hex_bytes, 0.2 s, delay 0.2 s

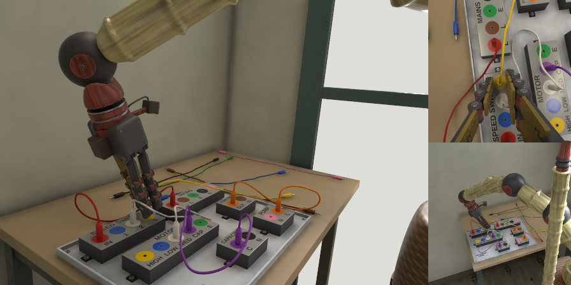R -120 250 561, 25 93 27, 76 -2 -65, 22. Camera 316, 1 22 98, 100 -6 0

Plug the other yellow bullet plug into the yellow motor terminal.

8057FF800800800800D58
